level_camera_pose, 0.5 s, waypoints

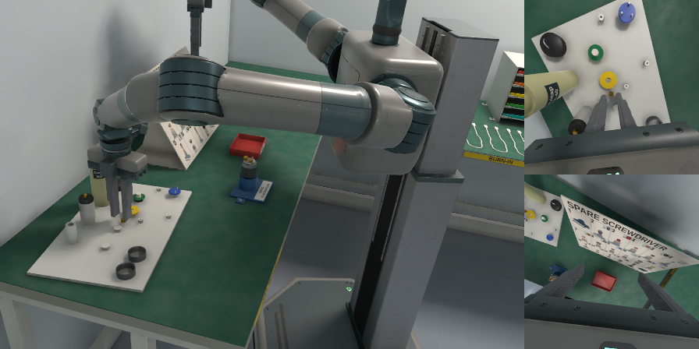R -171 375 1420, 0 100 0, -7 0 100, 128. L -288 662 936, 0 100 0, 95 0 -33, 23. Camera 701, 4 49 87, 100 -8 0
R457594605500600500493500600128 L428665484500600500595500467023

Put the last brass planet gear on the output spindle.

L428669484500600500594500467023
